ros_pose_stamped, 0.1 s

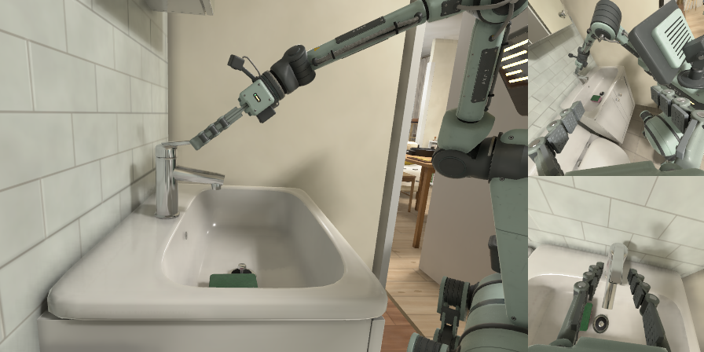R 542 -598 1007, 55 -55 -63, -71 -71 0, 48. L 355 66 1213, -20 -90 -40, -96 26 -12, 116. Camera 928 -106 1061, -75 -63 -20, -65 76 6
right_pose: {position: {x: 0.5424, y: -0.5984, z: 1.0067}, orientation: {x: 0.835, y: -0.346, z: 0.395, w: 0.163}}
right_gripper: {position: 0.0478}
left_pose: {position: {x: 0.3548, y: 0.0659, z: 1.2130}, orientation: {x: 0.481, y: -0.683, z: 0.371, w: 0.405}}
left_gripper: {position: 0.1160}

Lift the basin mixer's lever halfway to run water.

right_pose: {position: {x: 0.5422, y: -0.5983, z: 1.0069}, orientation: {x: 0.836, y: -0.345, z: 0.394, w: 0.163}}
right_gripper: {position: 0.0078}
